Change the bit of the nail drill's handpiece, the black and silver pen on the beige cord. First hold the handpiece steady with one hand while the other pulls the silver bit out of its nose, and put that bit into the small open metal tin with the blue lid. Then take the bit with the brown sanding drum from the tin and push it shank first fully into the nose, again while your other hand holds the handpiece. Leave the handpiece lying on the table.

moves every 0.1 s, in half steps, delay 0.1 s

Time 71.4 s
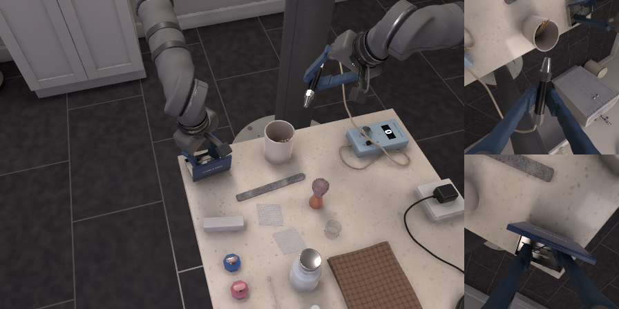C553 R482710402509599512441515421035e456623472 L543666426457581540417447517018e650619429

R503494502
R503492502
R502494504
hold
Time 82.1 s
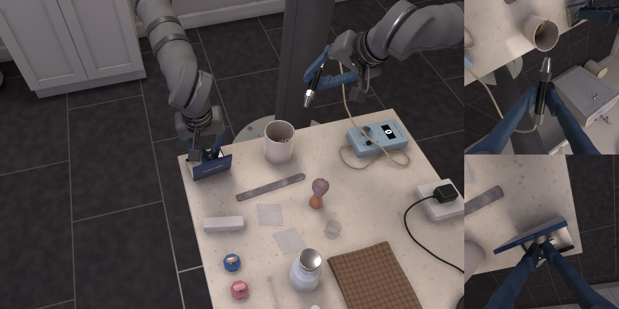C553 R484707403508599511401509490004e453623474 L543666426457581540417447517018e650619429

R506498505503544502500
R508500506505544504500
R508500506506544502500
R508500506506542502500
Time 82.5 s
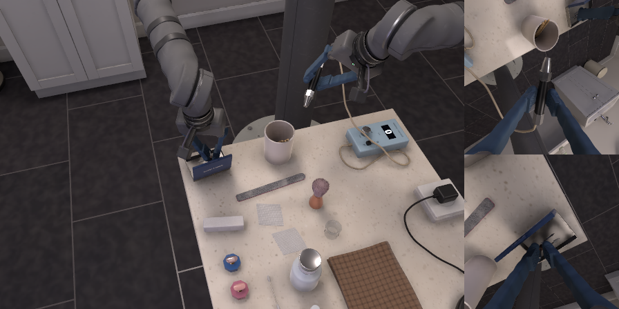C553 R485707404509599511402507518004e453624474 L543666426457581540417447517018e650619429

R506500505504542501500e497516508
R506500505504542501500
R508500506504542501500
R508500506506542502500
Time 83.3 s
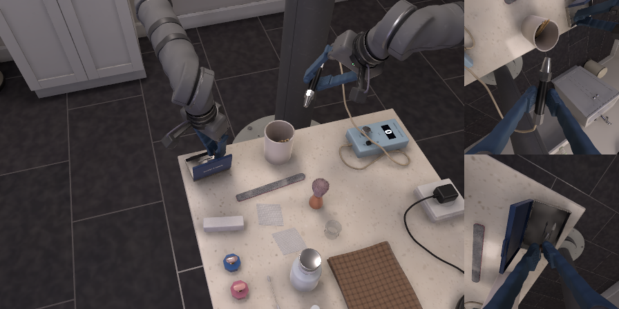C553 R488707406513598512425502566004e452628476 L543666426457581540417447517018e650619429

R518498509508540496500
R524498511509538492500
R532494514511536486500
R537494518513534480500
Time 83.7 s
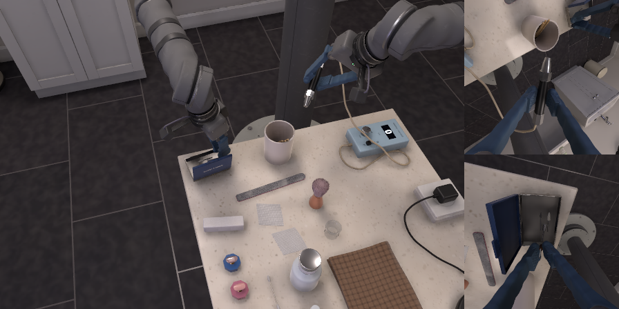C553 R492706408519597513443501582004e451630477 L543666426457581540417447517018e650619429

R539498518514530475500
R536504515514526475500
R524514511514516473500
R515522507512508471500
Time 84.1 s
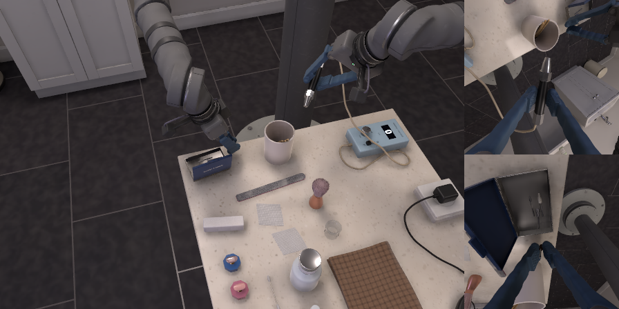C553 R499706411535592516459500591004e451635480 L543666426457581540417447517018e650619429

R506520502509502479500
hold
R501502498500500497500
R500500500
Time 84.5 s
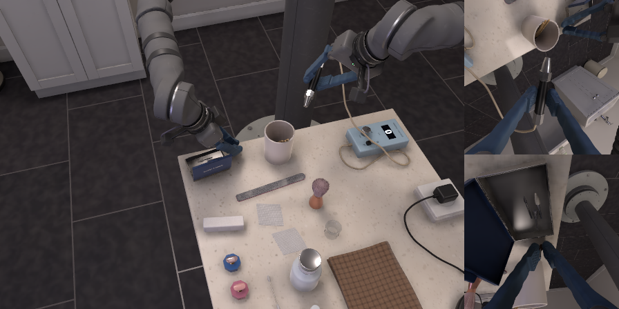C553 R500709411546587520461500592004e454637479 L543666426457581540417447517018e650619429

hold
hold
R500506500
R500514500502500501510
R500516500502500501504
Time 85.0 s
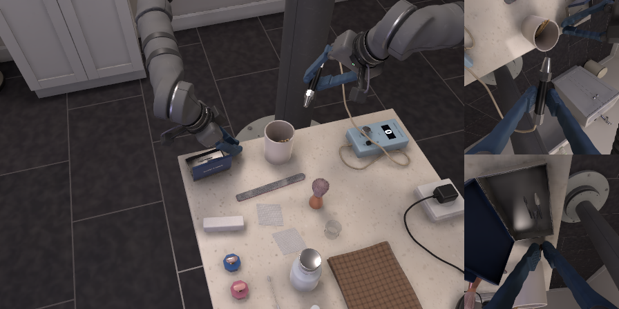C553 R500709411546587519461500592004e453638480 L543666426457581540417447517018e650619429

R500512500
hold
hold
hold
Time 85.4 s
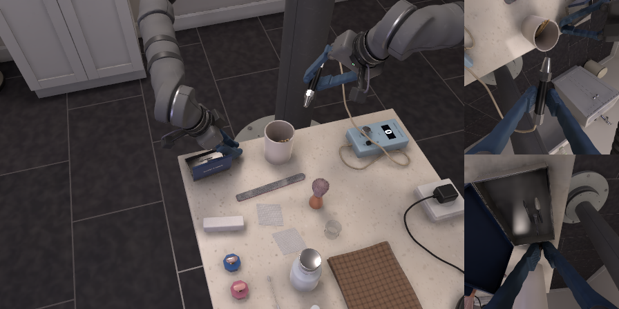C553 R500711411546587520461500592010e455638479 L543666426457581540417447517018e650619429

hold
R500500500498500503500
R500500500497500508500
R497502500493500520500
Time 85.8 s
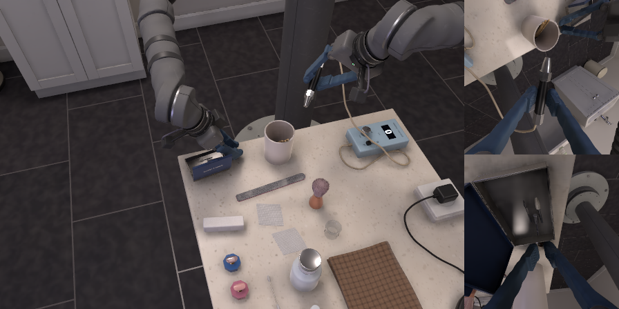C553 R500711411546587519461500592010e455638479 L543666426457581540417447517018e650619429

R494502498488500529500
R494502498485500536500
R495502496485500536500
R494504498485500536500
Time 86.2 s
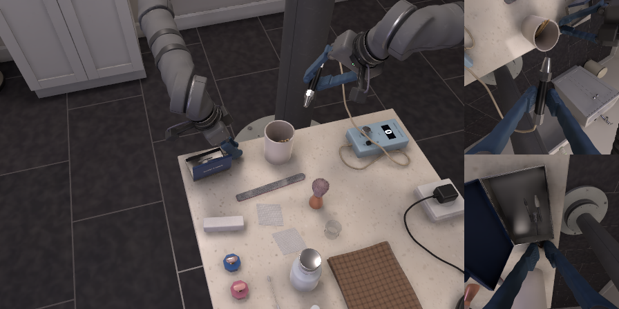C553 R499712411532594513461500592010e452638481 L543666426457581540417447517018e650619429

R494504498486500535500
R494504498486500535500
R495504496487500533500e508496493
R497502498490500523500
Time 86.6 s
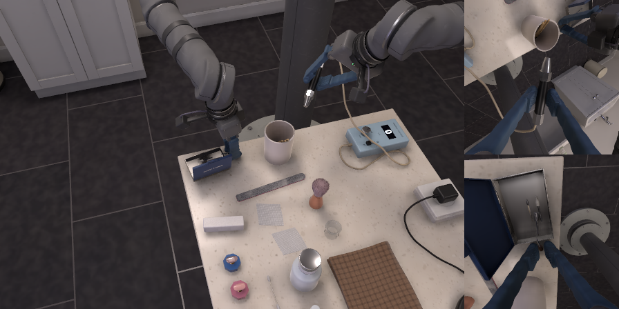C553 R498712411510599504461500592010e451636480 L543666426457581540417447517018e650619429

hold
hold
hold
hold
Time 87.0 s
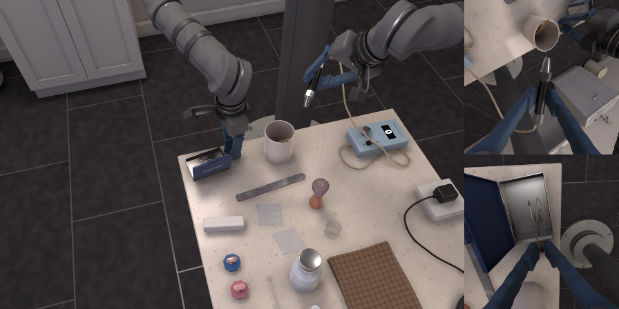C553 R498713411500600500461500592010e452636480 L543666426457581540417447517018e650619429

R500502500
R498502499500500500490
hold
R500502500
hold
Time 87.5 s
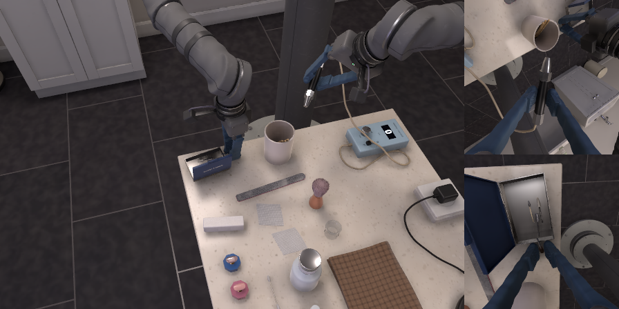C553 R497713410500600500461500592005e452636480 L543666426457581540417447517018e650619429

hold
hold
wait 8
R500494500
R502488501
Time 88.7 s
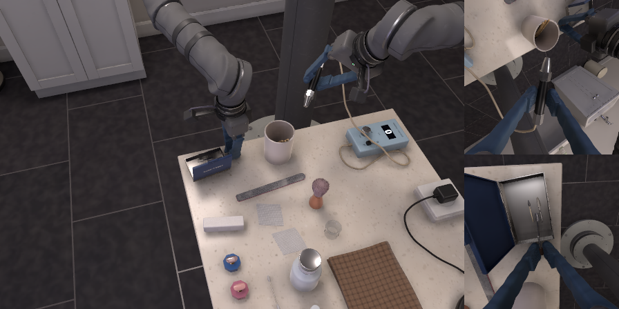C553 R497713410500600500461500592004e452636480 L543666426457581540417447517018e650619429

R502480501
R502478501
R502474501
R502474501
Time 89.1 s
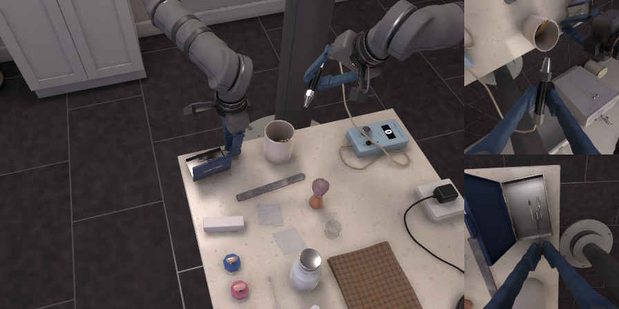C553 R498710411500600500461500592004e451634479 L543666426457581540417447517018e650619429

R502480501
hold
hold
hold
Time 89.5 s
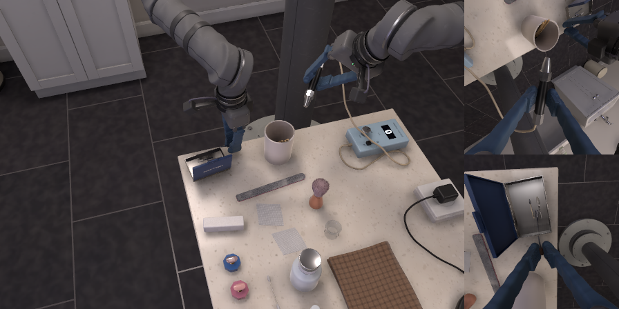C553 R498707411500600500461500592004e450632479 L543666426457581540417447517018e650619429

R501466498500484500500
R501436498500470500500
R502426497500458500500
R502442497502456501500
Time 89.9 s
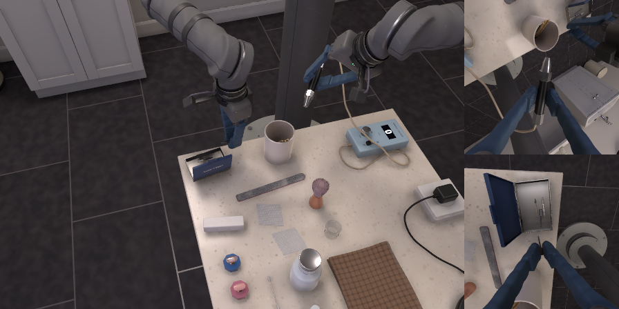C553 R498700411500600499451501587004e449629478 L543666426457581540417447517018e650619429

R504460495502456501500
R504468495502456501500
R505474494501456498500
R503476492501456498500
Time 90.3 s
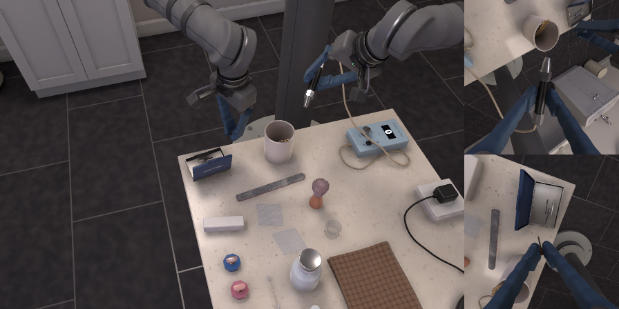C553 R499692410499600500429500570004e448621476 L543666426457581540417447517018e650619429

R503480492500456500500
R505480494500456500500
R505482494500456500500
R505482494500456500500
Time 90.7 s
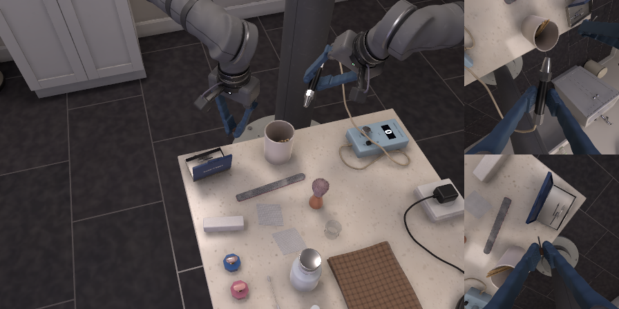C553 R500688409500600500412500548004e449617475 L543666426457581540417447517018e650619429

R503484492500456500500
R505484491500456500500
R505484491500458500500
R505484494500458500500
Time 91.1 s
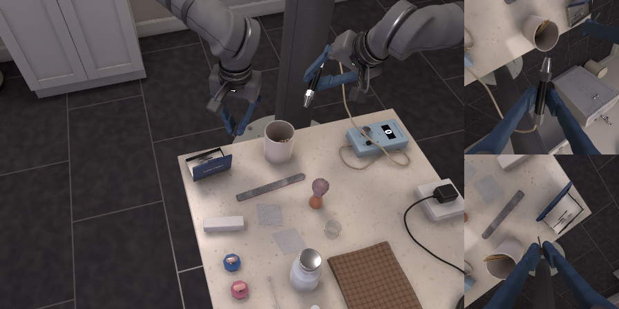C553 R500685407500600500403500522004e450613473 L543666426457581540417447517018e650619429

R505484494498456499500
R506486492498456499500
R506488492497456500500
R506486492497456500500
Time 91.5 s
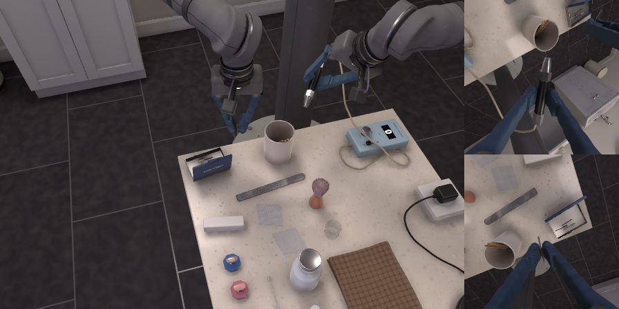C553 R501683406500600500400500495004e450609472 L543666426457581540417447517018e650619429

R506486492496456502500
R506488492496458502500
R507490490494458501500
R507490490494458501500
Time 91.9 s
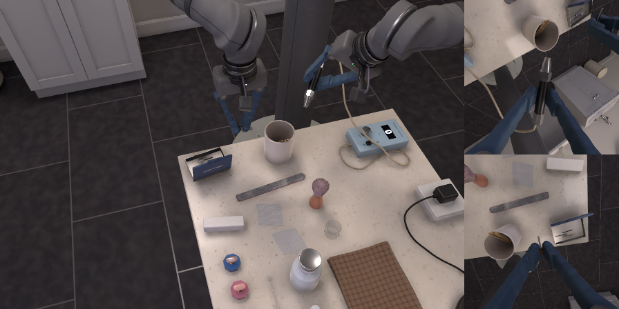C553 R502681404499600497405498469004e451606472 L543666426457581540417447517018e650619429

R507490490494458501500e497498500
R509490492493458500500
R509492492493458500500
R507492490492458501500
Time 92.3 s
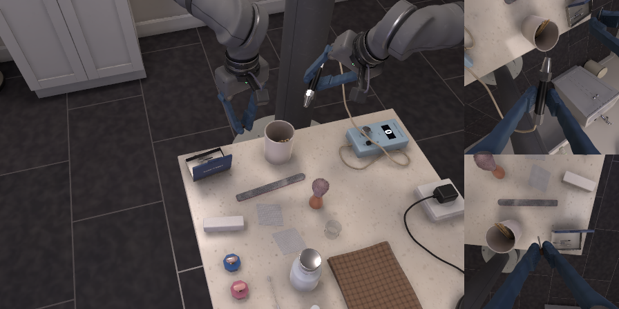C553 R504679403501600493417497445004e451605472 L543666426457581540417447517018e650619429

R510494490492458501500
R510494490490458500500
R510494490488458499500
R510494490488458499500
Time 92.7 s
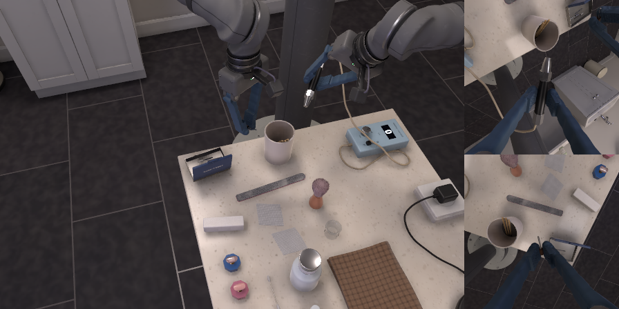C553 R506678401503599488434493425004e450604472 L543666426457581540417447517018e650619429

R510494490487458500500
R511494489487458500500
R511496489486458499500
R513496490486458499500
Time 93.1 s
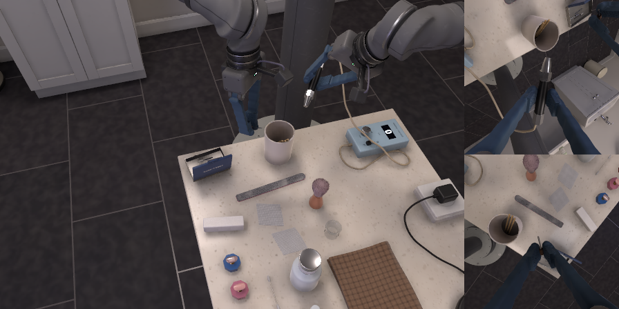C553 R507677399507598481456486411004e448604473 L543666426457581540417447517018e650619429

R513498490484460498500
R513498490484460498500
R513498490484460498500
R516498489484458498500
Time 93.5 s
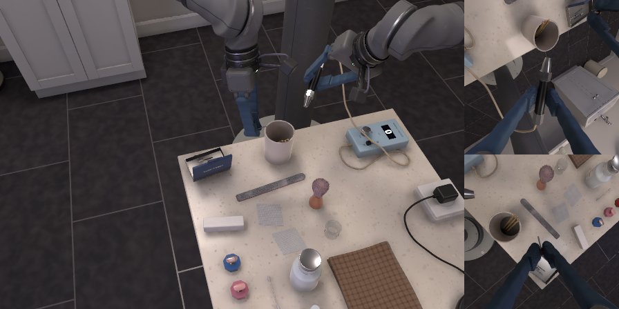C553 R510676397513596475480478405004e445605475 L543666426457581540417447517018e650619429

R516500489484458498500
R516500489484458498500
R517498491484460498500
R519498492484460498500
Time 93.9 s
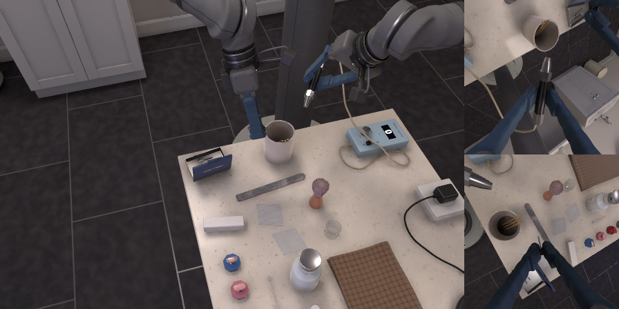C553 R513676395522593470505468405004e443607477 L543666426457581540417447517018e650619429

R520498490484460498500
R522500491484458498500
R522498491484458498500
R523498493484460498500
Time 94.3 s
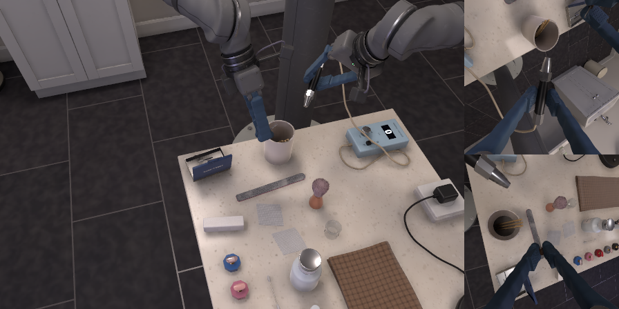C553 R517676394531589468528459413004e442609478 L543666426457581540417447517018e650619429

R526500492484460498500
R530502493484460498500
R535502494484458498500
R539500495484458498500
